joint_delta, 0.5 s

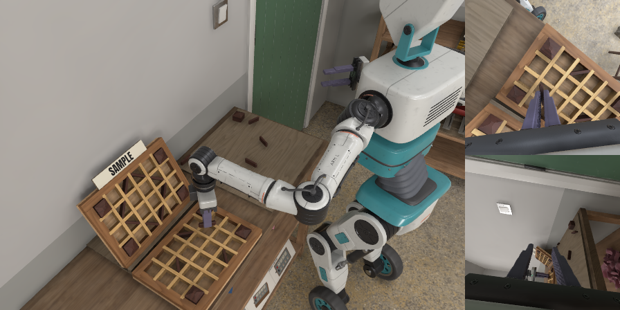R joints -5 47 -12 123 -61 35 -162, 420 -86 195, 42 91 0, 1 0 -100, 45. L joints 113 115 -109 94 -99 92 -136, 225 649 72, 0 0 -100, -89 45 0, 8. Torso joints 328. Base. Camera -425 1073 1070, 57 -46 -68, -63 -78 0

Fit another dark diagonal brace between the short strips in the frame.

L495499483497501479500492 B500500500
